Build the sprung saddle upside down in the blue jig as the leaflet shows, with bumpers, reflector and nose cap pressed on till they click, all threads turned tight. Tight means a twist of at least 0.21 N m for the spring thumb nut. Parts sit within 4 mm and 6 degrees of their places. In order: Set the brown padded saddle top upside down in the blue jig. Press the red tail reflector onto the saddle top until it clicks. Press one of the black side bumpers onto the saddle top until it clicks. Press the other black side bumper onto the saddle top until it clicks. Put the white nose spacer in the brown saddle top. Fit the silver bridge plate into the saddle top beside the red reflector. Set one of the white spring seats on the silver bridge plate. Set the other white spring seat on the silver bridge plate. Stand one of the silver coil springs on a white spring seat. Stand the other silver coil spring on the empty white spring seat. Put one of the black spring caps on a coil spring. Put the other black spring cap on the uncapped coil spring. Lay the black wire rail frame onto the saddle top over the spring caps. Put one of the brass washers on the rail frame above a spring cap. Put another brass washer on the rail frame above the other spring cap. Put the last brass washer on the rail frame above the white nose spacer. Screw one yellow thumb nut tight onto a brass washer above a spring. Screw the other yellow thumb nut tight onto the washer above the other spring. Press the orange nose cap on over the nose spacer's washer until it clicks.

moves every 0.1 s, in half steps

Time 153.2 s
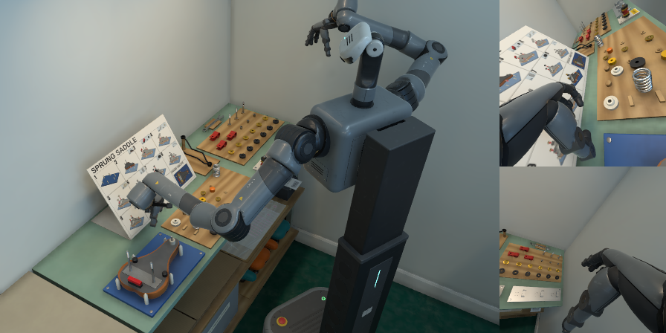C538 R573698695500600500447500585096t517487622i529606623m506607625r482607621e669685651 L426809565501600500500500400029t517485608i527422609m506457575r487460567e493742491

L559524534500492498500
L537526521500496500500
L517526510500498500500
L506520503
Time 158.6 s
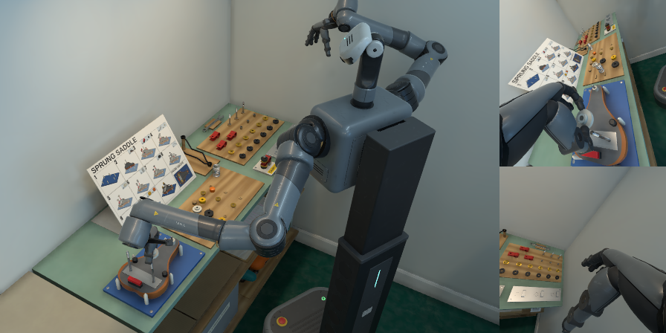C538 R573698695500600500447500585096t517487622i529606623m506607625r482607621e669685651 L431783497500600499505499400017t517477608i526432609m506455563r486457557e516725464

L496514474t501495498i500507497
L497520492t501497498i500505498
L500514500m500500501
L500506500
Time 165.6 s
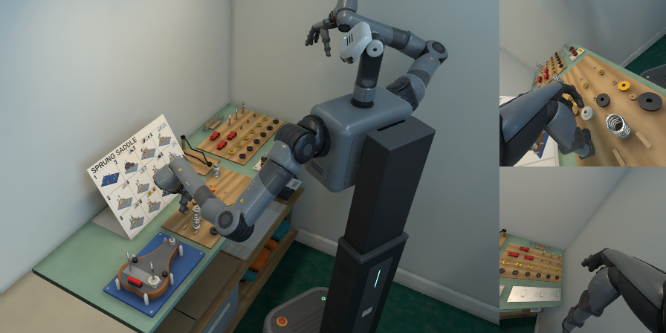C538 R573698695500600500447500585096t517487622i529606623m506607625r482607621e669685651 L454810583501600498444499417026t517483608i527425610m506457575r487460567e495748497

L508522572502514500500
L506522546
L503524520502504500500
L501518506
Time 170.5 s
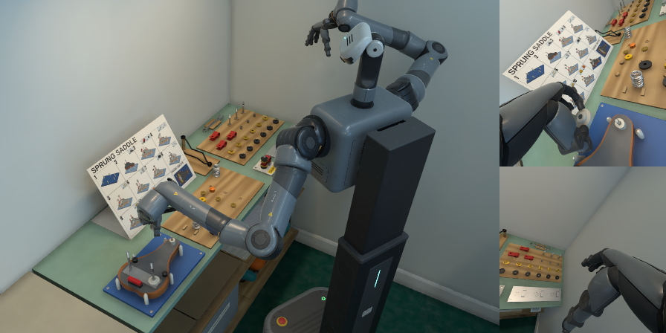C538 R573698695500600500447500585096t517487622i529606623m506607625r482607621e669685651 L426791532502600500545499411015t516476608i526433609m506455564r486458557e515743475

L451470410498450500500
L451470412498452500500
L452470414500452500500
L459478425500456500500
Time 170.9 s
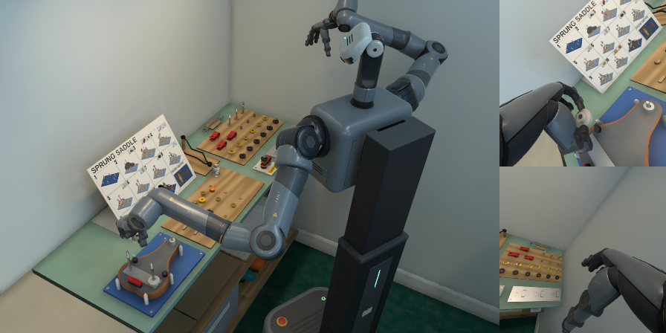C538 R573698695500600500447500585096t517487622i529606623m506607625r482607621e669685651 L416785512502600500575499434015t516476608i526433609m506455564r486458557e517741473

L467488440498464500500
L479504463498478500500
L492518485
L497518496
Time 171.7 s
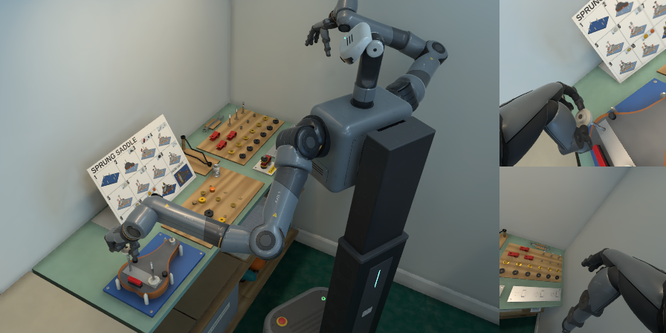C538 R574698695500600500447500585096t517487622i529606623m506607625r482607621e669685651 L411786503502600500586498448015t516476608i526433609m506455564r486458557e516742474

L500506502498500502500
L500510502
L500510500
L500510500
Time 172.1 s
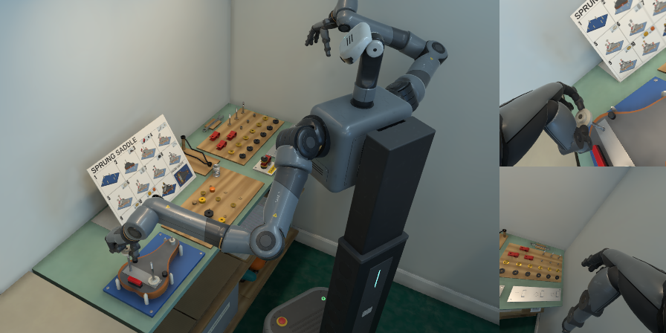C538 R573698695500600500447500585096t517487622i529606623m506607625r482607621e669685651 L410788504501600499586499448015t516476608i526433609m506455564r486458557e517743474

hold
L502502500
hold
hold
L500500500
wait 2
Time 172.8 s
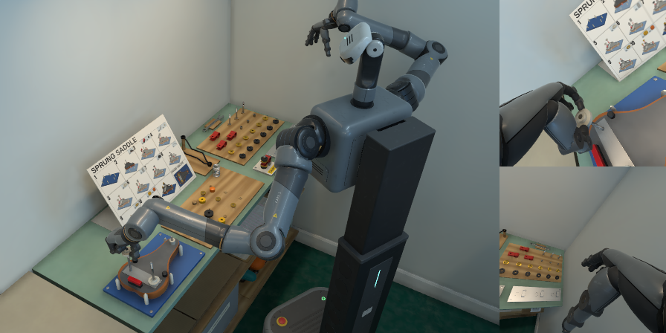C538 R573698695500600500447500585096t517487622i529606623m506607625r482607621e669685651 L411789504501600499586499448015t516476608i526433609m506455564r486458557e517743474

L500516500
L500532500
L500538500t503492498r500499500
L500540500
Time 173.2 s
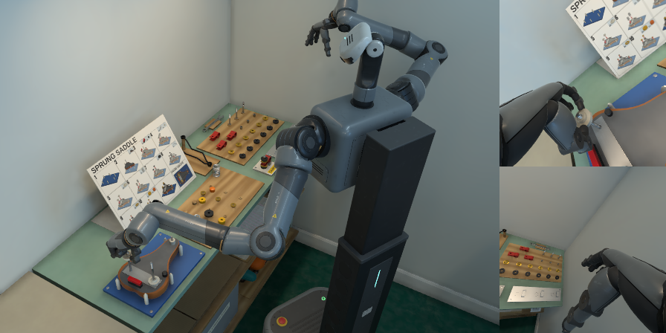C538 R573698695500600500447500585096t517487622i529606623m506607625r482607621e669685651 L411795503502600499586498448015t517476608i526433609m506455564r486458557e517744476

L500540500
L500538500
L500536500502500500500
L500536500
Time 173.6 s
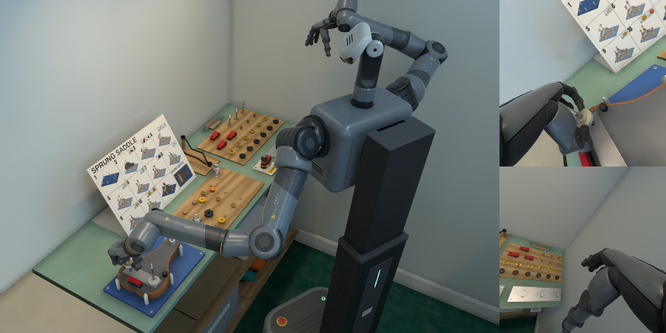C538 R573698695500600500447500585096t517487622i529606623m506607625r482607621e669685651 L411803504502600500586499448016t518476608i526433609m506455564r486457557e517747478

L500528500
L500520500t501494498i499508497
Lt501498499i500503499
Lt500501500i500499500
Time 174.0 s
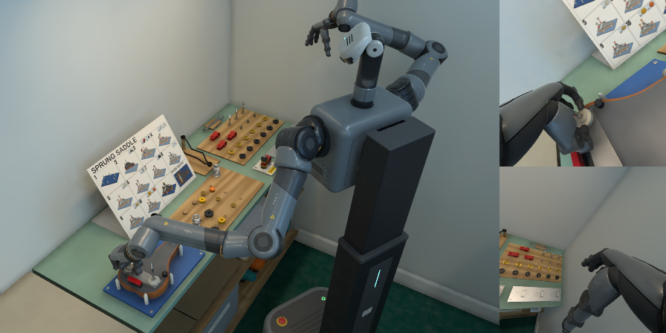C538 R573698695500600500447500585096t517487622i529606623m506607625r482607621e669685651 L410808504502600500586499448016t518476608i526433609m506455564r486457557e517748479

Lt500502500i500499500
Lt500502500i500498500
Lt500503500i500498500
Lt500505501i500495500m500500502r500501501
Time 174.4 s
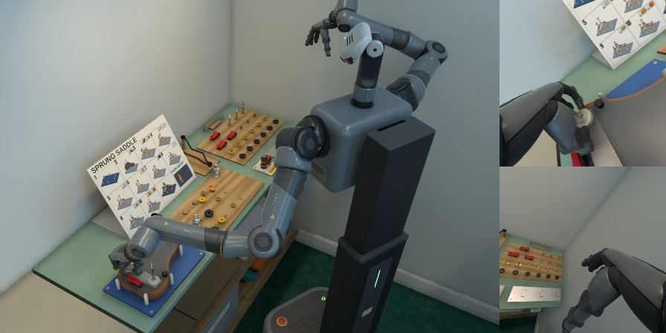C538 R573698695500600500447500585096t517487622i529606623m506607625r482607621e669685651 L410808504502600500586499448019t517479608i526430609m506455564r486457557e517748479

Lt500504500m500501506r500501505
Lt500502499m500500506
Lt500500499m500500506r500501505
Lm500500506r500501505
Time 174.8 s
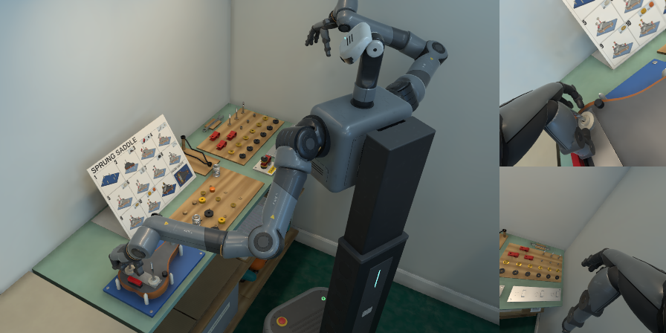C538 R574698695500600500447500585096t517487622i529606623m506607625r482607621e669685651 L411808504502600500586499448025t517482608i526426609m506456570r487458562e517748479

hold
Lr500501504
Lr500501502
Lm500500501
L500498500t500501500i500498500
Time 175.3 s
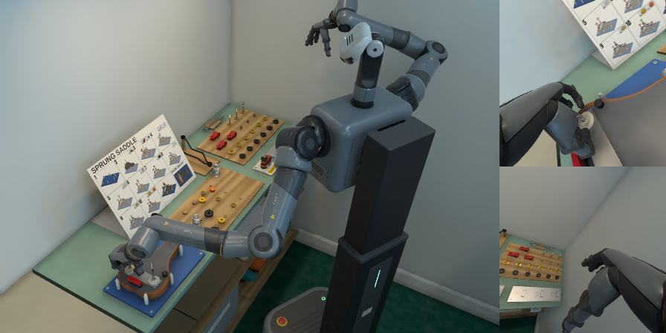C538 R574698695500600500447500585096t517487622i529606623m506607625r482607621e669685651 L411808504502600500586499448024t517482608i526426609m506456574r487460567e517748479

L500482500
L502460500
L504438499
L508424499
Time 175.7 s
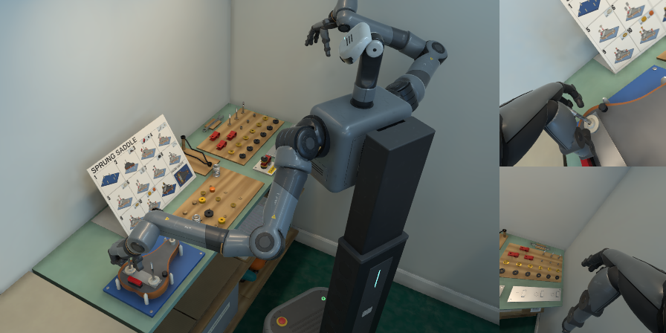C538 R573698695500600500447500585096t517487622i529606623m506607625r482607621e669685651 L411800504502600500586499448026t517483608i527424609m506456575r487460567e517746477

L527420502500504500500
L547428508500510500500
L568462521500514500500
L578500538502516498500
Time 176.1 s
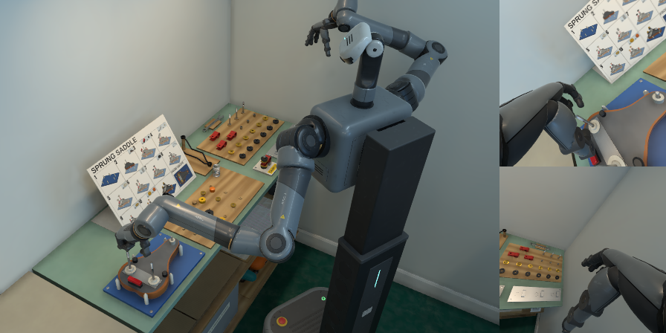C538 R573698695500600500447500585096t517487622i529606623m506607625r482607621e669685651 L420786506501600500582499443026t517483608i527424609m506456575r487460567e525742471

L573520561502520498500
L561526578500524500500
L552528588500524500500
L545528589502522498500
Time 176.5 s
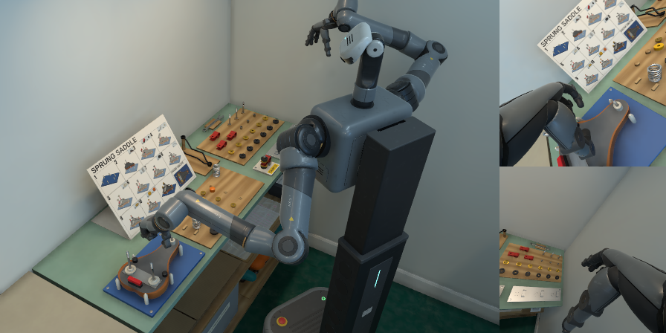C538 R573698695500600500447500585096t517487622i529606623m506607625r482607621e669685651 L434790521501600500572499430026t517483608i527424609m506456575r487460567e533744471

L543526589502520498500
L543524591502520500500
L543524591500520500500
L543524589500520500500
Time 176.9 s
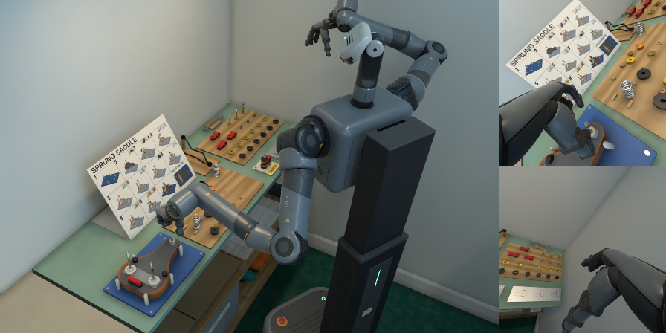C538 R574698695500600500447500585096t517487622i529606623m506607625r482607621e669685651 L444796541501600500560499420026t517483608i527424609m506456575r487460567e532748475

L541524589502518500500
L538524586502518500500
L535524576500516500500
L531522560500514500500e493520525
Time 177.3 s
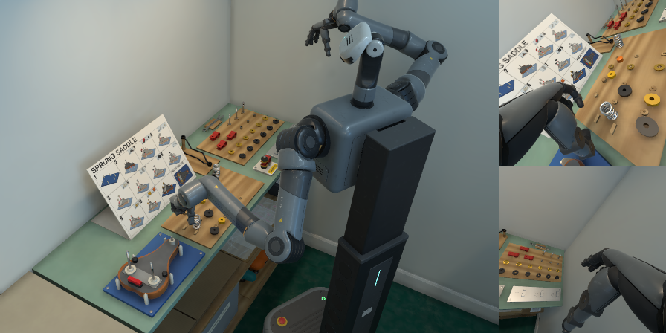C538 R573698695500600500447500585096t517487622i529606623m506607625r482607621e669685651 L452801559501600500549499413026t517483608i527424609m506456575r487460567e529752480

L520524540502510500500
L509524519
L503518508
L502510502
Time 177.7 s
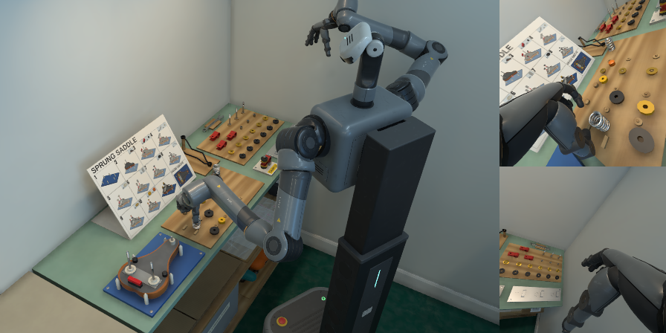C538 R573698695500600500447500585096t517487622i529606623m506607625r482607621e669685651 L455806565502600501545500411026t517483608i527424609m506456575r487460567e529755483

L500504500
hold
hold
L511510505498514500500
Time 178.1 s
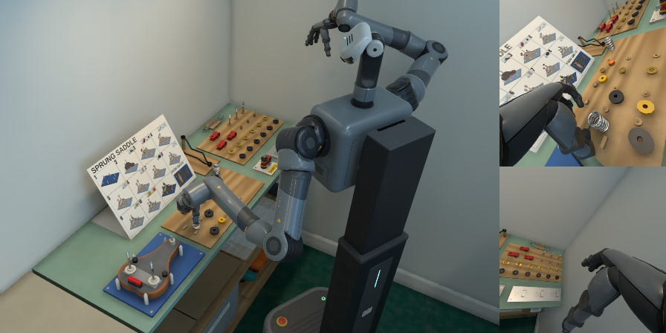C538 R573698695500600500447500585096t517487622i529606623m506607625r482607621e669685651 L455807565501600501545500411026t517483608i527424609m506456575r487460567e529755483

L519522509498524502500
L515524508500520500500
L508522503500510500500
L504520501500504500500
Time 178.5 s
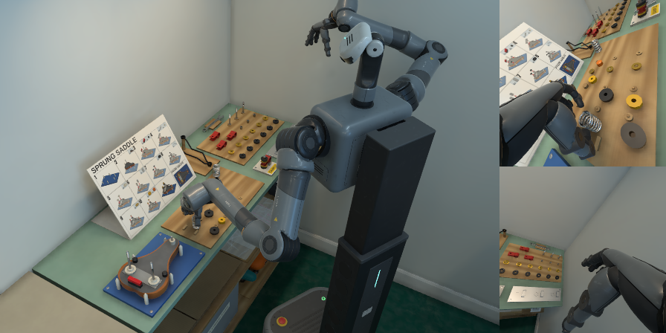C538 R573698695500600500447500585096t517487622i529606623m506607625r482607621e669685651 L458811567501600500533499406026t517483608i527424609m506456575r487460567e527754482

L502520500
L500512500
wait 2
Lt500497500i500503500
Lt500495500i500505500
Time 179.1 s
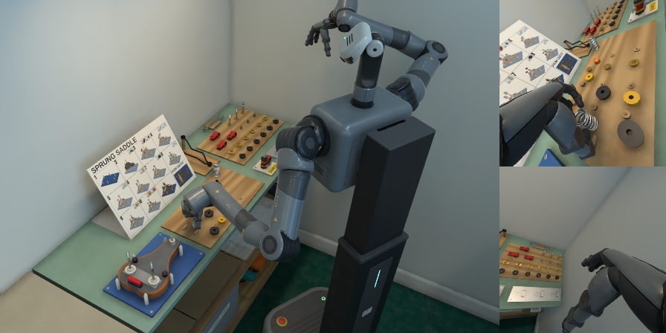C538 R573698695500600500447500585096t517487622i529606623m506607625r482607621e669685651 L458814567501600500532499405026t517483608i527424609m506456575r487460567e527754483

Li500505500
Li500505500
Lt500498500i500505500
Lt500498500i500505500
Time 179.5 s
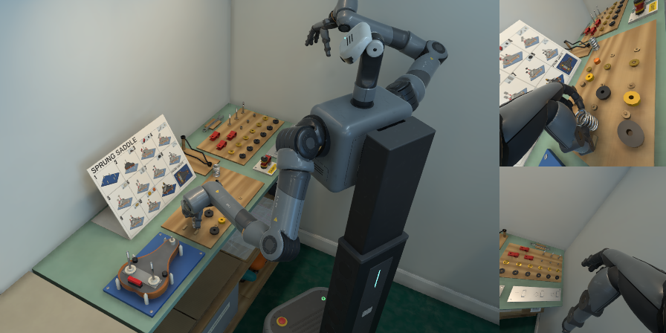C538 R573698695500600500447500585096t517487622i529606623m506607625r482607621e669685651 L458814567501600500532499405018t517478608i526431609m506456575r487460567e527754483

Lt500498500i500505500
Lt499500500i500506500
Lt500499499i500503498m500500499
Lt501496498i500504497m500500497r500500497
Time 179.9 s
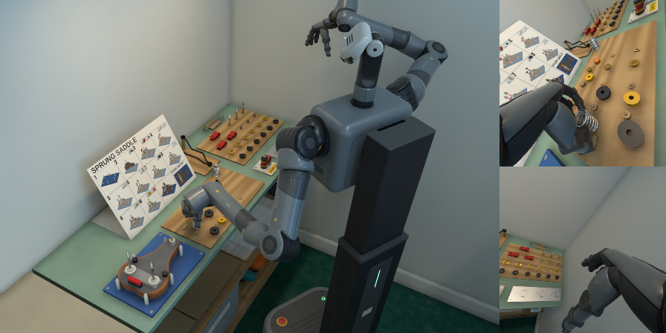C538 R574698695500600500447500585096t517487622i529606623m506607625r482607621e669685651 L458814567501600500532500405016t517478608i526435610m506456575r487460567e527754483

Lt501492497i499506496
Lt501493498m500500497r500500497
Lt500493499i499509497m500500497r500500497
Lm500500497r500500497
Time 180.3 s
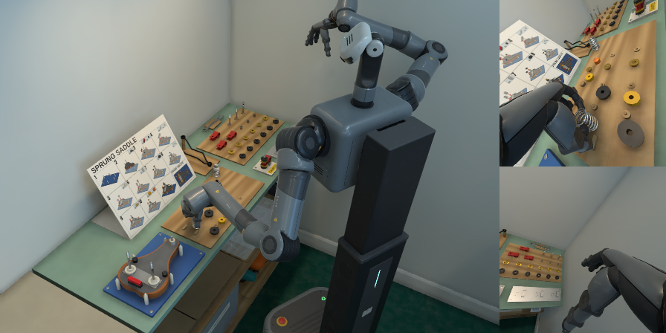C538 R573698695500600500447500585096t517487622i529606623m506607625r482607621e669685651 L458814567501600500532499405014t517475607i526434609m506456571r487460563e527754483

Lt501494498m500500497r500500497
L500498500m500500497r500500497
L500488500
L500474500m500500497r500499497
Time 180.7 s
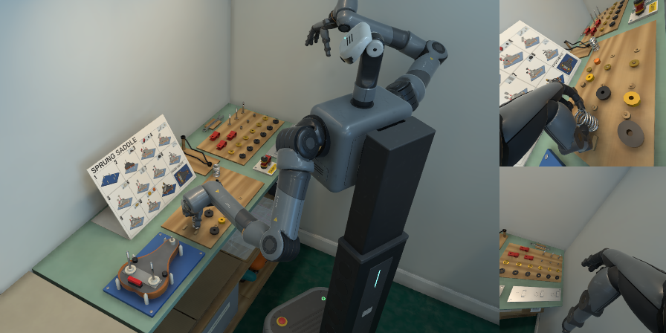C538 R573698695500600500447500585096t517487622i529606623m506607625r482607621e669685651 L458813567501600500532500405013t517475608i526434610m506456568r487460559e527754482

L497460494
L496452486500502500500m500500497
L489448465500506500500m500499498r500499499
L480450444500510500500
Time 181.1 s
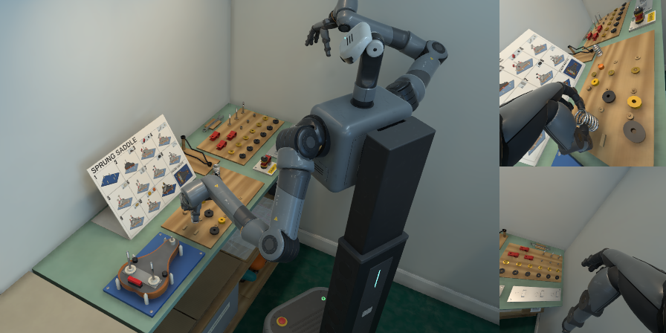C538 R574698695500600500447500585096t517487622i529606623m506607625r482607621e669685651 L457803563500600500531500405013t517475608i526434610m506456564r487459557e526750478

L472456427500512500500e493460465
L468460416500514500500e495460466
L465462410500516500500e496462468
L467464410500516498500
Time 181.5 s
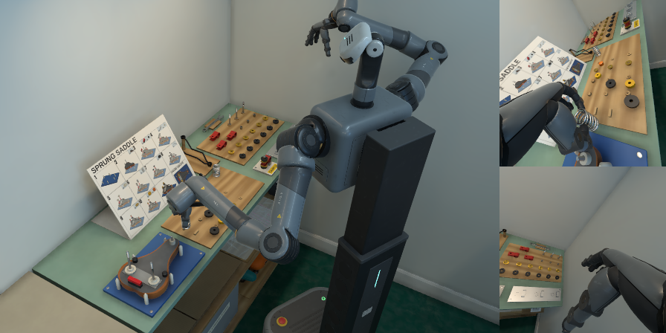C538 R573698695500600500447500585096t517487622i529606623m506607625r482607621e669685651 L450794545500600500520500402014t517475608i526434610m506455564r487458557e525741470

L468462412500514498500
L466462412500514500500
L465464410500514500500
L465464410500514500500
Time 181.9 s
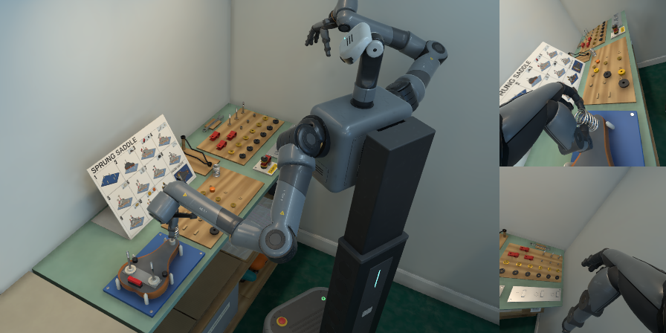C538 R573698695500600500447500585096t517487622i529606623m506607625r482607621e669685651 L443786526500600500509500400014t517475608i526434610m506455564r487458557e523735467

L465464410500514498500
L468464412498514498500
L468464414498514500500
L468466418500514500500
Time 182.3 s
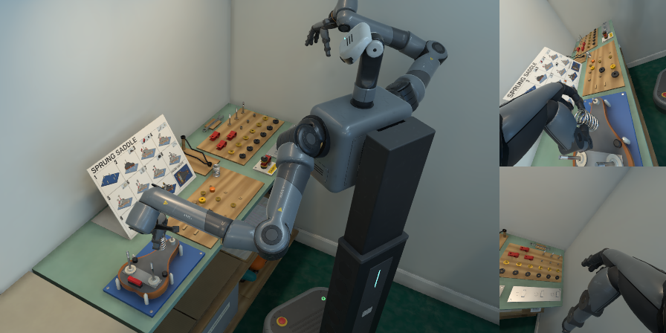C538 R573698695500600500447500585096t517487622i529606623m506607625r482607621e669685651 L436778506500600500498500400014t517475608i526434610m506455564r487458557e518730465

L472474429500512500500
L478484442498510500500
L487502465
L494516487
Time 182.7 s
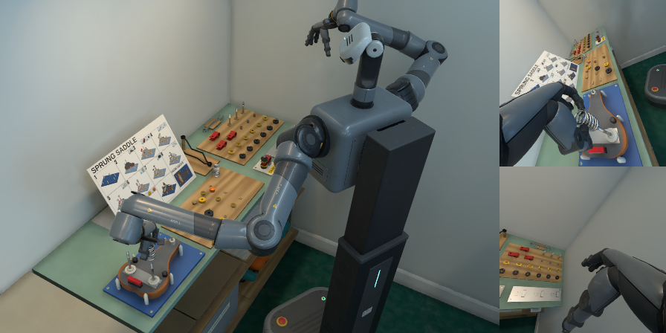C538 R573698695500600500447500585096t517487622i529606623m506607625r482607621e669685651 L431775494500600501491501400014t517475608i526434610m506455564r487458557e512727466

L499518496
L500510498
hold
hold
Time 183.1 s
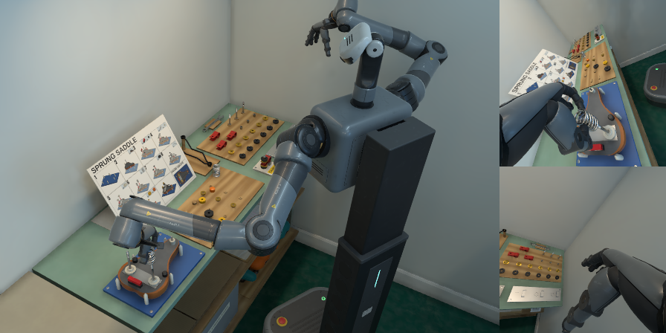C538 R573698695500600500447500585096t517487622i529606623m506607625r482607621e669685651 L431777493500600500491500400014t517475608i526434610m506455564r487458557e512728466

hold
L502510502502500500500
L502522502
L502532502
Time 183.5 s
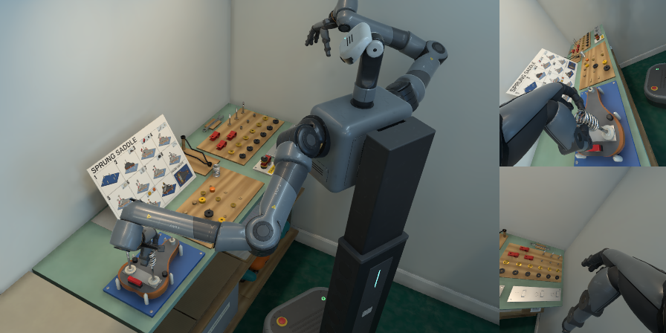C538 R573698695500600500447500585096t517487622i529606623m506607625r482607621e669685651 L431781494500600501491501400014t517475608i526434610m506455564r487458557e512729467

L500536500
L500542500
L500544500
L500546500
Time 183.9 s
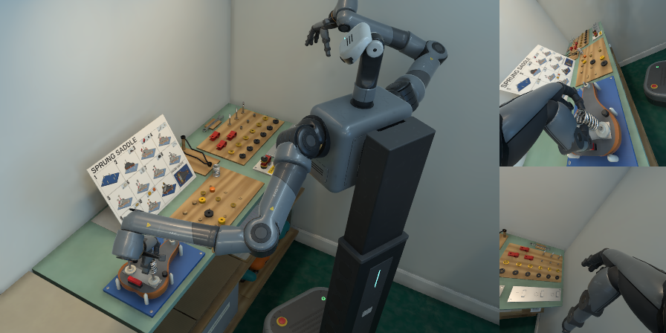C538 R573698695500600500447500585096t517487622i529606623m506607625r482607621e669685651 L431790494500600501491501400014t517475608i526434610m506455564r487458557e512732469

L500544500
L502542500
L500536500e497506506
L500528500
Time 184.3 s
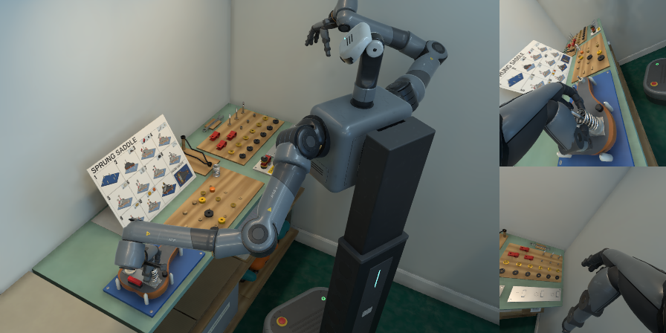C538 R573698695500600500447500585096t517487622i529606623m506607625r482607621e669685651 L431799494500600501491501400014t517475608i526434610m506455564r487458557e511734471

L500518500t501496499i499507497r500499500
L500510500t501499500i500503499
Lt500501500i500499500r500501500
Lt500502500r500501500
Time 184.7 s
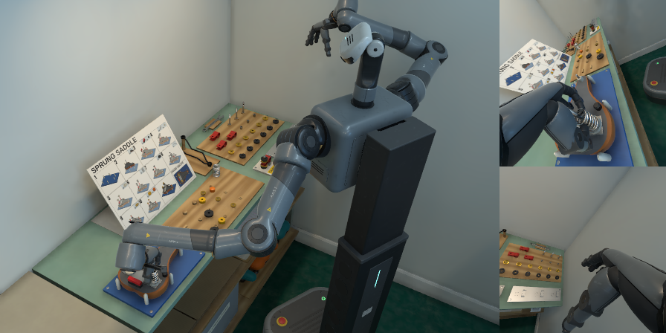C538 R574698695500600500447500585096t517487622i529606623m506607625r482607621e669685651 L431801494500600501491501400015t517476608i526433610m506455564r487458557e511735471

Lt500502500i500498500
Lt500503500i500498500
Lt500504500i500496500
Lt500502500i500497500
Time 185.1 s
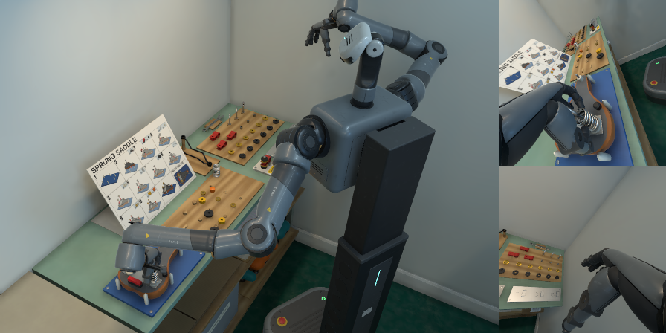C538 R573698695500600500447500585096t517487622i529606623m506607625r482607621e669685651 L431801494500600501491501400020t517480608i526430610m506455564r487458557e511735471

Lt500499500m500501504r500501504
Lt500499500i500499499m500500506r500501505
Lt500499500i500500499m500500506r500501508
Lm500500506
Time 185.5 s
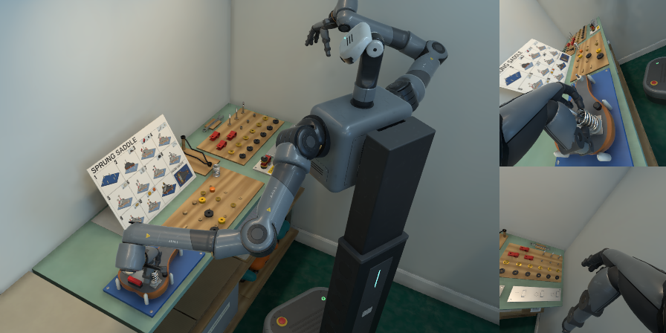C538 R573698695500600500447500585096t517487622i529606623m506607625r482607621e669685651 L431801494500600501491501400020t517479608i526429609m506456570r487460563e511735471

Lm500501505r500500504
L502496500r500500502
L500482500m500500502
L500464500t500503500i500497500r500500501
